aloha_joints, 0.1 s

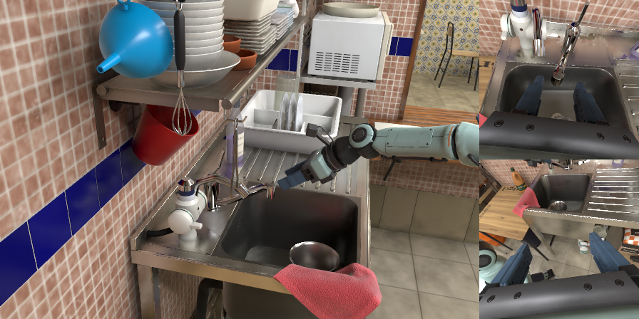R joints -28 -21 -11 105 24 65 117, 264 -88 505, 26 78 -57, 93 -35 -5, 94. L joints 20 -2 4 97 123 -29 50, 432 476 395, 63 47 -62, 60 -80 0, 50. Torso joints 290. Camera -345 1095 917, 77 -47 -43, -51 -86 3
[0.348, -0.038, 0.069, 1.689, 2.153, -0.499, 0.872, 0.53, -0.496, -0.358, -0.186, 1.825, 0.412, 1.139, 2.045, 1.00, 0.290]

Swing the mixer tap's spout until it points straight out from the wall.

[0.366, 0.058, 0.049, 1.619, 2.139, -0.453, 0.878, 0.53, -0.496, -0.358, -0.186, 1.825, 0.412, 1.140, 2.045, 1.00, 0.290]
